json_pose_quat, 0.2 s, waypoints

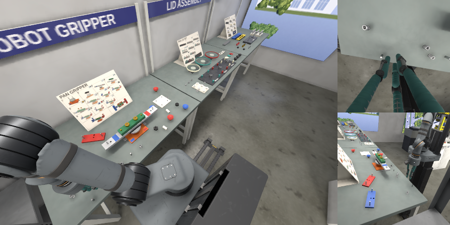R 345 298 86, 0 -1 -100, 83 -56 0, 22. Base. Camera -6 113 793, 44 -47 -77, -73 -69 0
{"arm": {"position": [0.345, 0.298, 0.086], "rotation": [0.004, 0.884, 0.468, -0.002], "gripper": 0.022}, "base": [0.000, 0.000, 0.000]}

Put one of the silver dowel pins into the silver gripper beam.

{"arm": {"position": [0.322, 0.345, 0.071], "rotation": [-0.001, 0.857, 0.515, 0.002]}, "base": [0.000, 0.001, 0.000]}
